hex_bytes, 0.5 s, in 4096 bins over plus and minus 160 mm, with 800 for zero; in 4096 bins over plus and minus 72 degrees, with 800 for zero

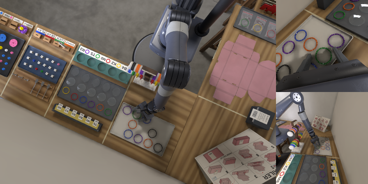R -14 1079 -77, -56 77 -32, -51 -1 86, 72. Base. Camera 1108, -1 100 7, 100 1 0

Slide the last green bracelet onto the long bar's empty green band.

7B3800859800800800783800800800
